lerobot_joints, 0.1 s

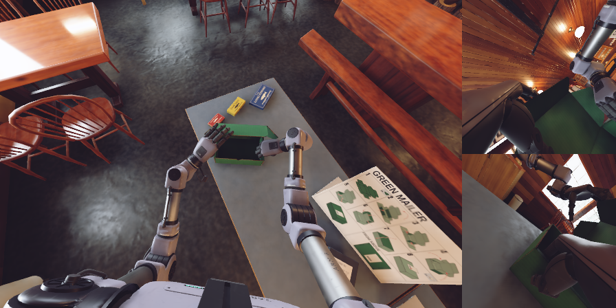R joints 29 -2 67 46 -97 -99, 533 -115 847, 11 20 -97, -24 96 17, 3, tips 16 37 123, 21 56 126, 5 55 124, -11 53 121, -29 53 110. L joints -8 0 114 87 -37 -92, 517 84 1010, 80 -44 -41, -23 41 -88, 96, tips 15 12 123, 27 -111 122, 5 -106 126, -16 -106 122, -39 -101 104. Torso joints 525. Base. Head 8 68. Camera 217 8 1613, 37 5 -93, 14 -99 0
{"right_j1.pos": 29.1, "right_j2.pos": -1.7, "right_j3.pos": 67.5, "right_j4.pos": 46.2, "right_j5.pos": -97.2, "right_j6.pos": -99.4, "right_grip.pos": 3, "right_thumb_x.pos": 15.5, "right_thumb_y.pos": 37.3, "right_thumb_z.pos": 123.4, "right_index_x.pos": 21.2, "right_index_y.pos": 55.8, "right_index_z.pos": 125.6, "right_middle_x.pos": 5.0, "right_middle_y.pos": 54.6, "right_middle_z.pos": 124.2, "right_ring_x.pos": -11.3, "right_ring_y.pos": 53.1, "right_ring_z.pos": 121.4, "right_little_x.pos": -29.2, "right_little_y.pos": 52.7, "right_little_z.pos": 109.5, "left_j1.pos": -8.1, "left_j2.pos": -0.4, "left_j3.pos": 114.5, "left_j4.pos": 87.4, "left_j5.pos": -36.9, "left_j6.pos": -92.0, "left_grip.pos": 100, "left_thumb_x.pos": 14.8, "left_thumb_y.pos": 12.3, "left_thumb_z.pos": 122.7, "left_index_x.pos": 26.5, "left_index_y.pos": -111.2, "left_index_z.pos": 122.1, "left_middle_x.pos": 5.0, "left_middle_y.pos": -106.5, "left_middle_z.pos": 125.6, "left_ring_x.pos": -16.1, "left_ring_y.pos": -106.0, "left_ring_z.pos": 122.1, "left_little_x.pos": -39.5, "left_little_y.pos": -100.9, "left_little_z.pos": 103.8, "t1.pos": 525.3, "forward.pos": 0.0, "left.pos": 0.0, "turn_left.pos": 0.0, "pan.pos": 8.0, "tilt.pos": 68.4}

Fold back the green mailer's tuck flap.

{"right_j1.pos": 28.7, "right_j2.pos": -1.7, "right_j3.pos": 66.2, "right_j4.pos": 46.2, "right_j5.pos": -96.4, "right_j6.pos": -99.8, "right_grip.pos": 0, "right_thumb_x.pos": 20.8, "right_thumb_y.pos": 74.2, "right_thumb_z.pos": 102.1, "right_index_x.pos": 19.1, "right_index_y.pos": 32.5, "right_index_z.pos": 114.3, "right_middle_x.pos": 5.0, "right_middle_y.pos": 45.7, "right_middle_z.pos": 120.1, "right_ring_x.pos": -11.3, "right_ring_y.pos": 47.5, "right_ring_z.pos": 119.2, "right_little_x.pos": -29.7, "right_little_y.pos": 49.9, "right_little_z.pos": 108.8, "left_j1.pos": -5.4, "left_j2.pos": 2.4, "left_j3.pos": 107.2, "left_j4.pos": 97.2, "left_j5.pos": -37.1, "left_j6.pos": -102.7, "left_grip.pos": 100, "left_thumb_x.pos": 15.0, "left_thumb_y.pos": 11.6, "left_thumb_z.pos": 123.4, "left_index_x.pos": 25.0, "left_index_y.pos": -95.9, "left_index_z.pos": 127.0, "left_middle_x.pos": 5.0, "left_middle_y.pos": -106.6, "left_middle_z.pos": 125.6, "left_ring_x.pos": -16.3, "left_ring_y.pos": -106.0, "left_ring_z.pos": 122.1, "left_little_x.pos": -39.3, "left_little_y.pos": -102.6, "left_little_z.pos": 103.5, "t1.pos": 524.3, "forward.pos": 0.1, "left.pos": -0.1, "turn_left.pos": 0.0, "pan.pos": 7.9, "tilt.pos": 68.4}
